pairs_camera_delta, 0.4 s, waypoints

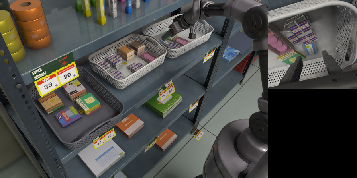R 182 -282 1185, -38 20 90, -80 42 -43, 52. Camera 703, 1 -71 -71

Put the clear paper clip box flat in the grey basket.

position x=-11 y=+18 z=+46 rotation rx=-4.2 ry=+2.1 rz=-2.2
